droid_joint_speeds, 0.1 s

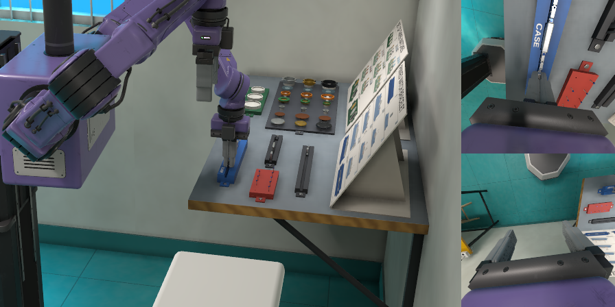R joints 138 46 83 103 76 140 -172, 387 -173 391, 0 0 -100, 0 100 0, 94. L joints 142 46 19 126 -58 -58 -27, 405 261 40, 0 0 -100, 100 -8 0, 4. Torso joints 715. Base. Camera 530 -1562 868, -6 91 -40, 100 8 3

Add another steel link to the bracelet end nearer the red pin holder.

[0.00, -0.01, 0.00, -0.01, 0.00, 0.00, 0.00, 0.00, 0.03, 0.06, -0.05, -0.03, 0.00, -0.02, -0.07, 1.00, 0.000, 0.000, 0.000, 0.00]
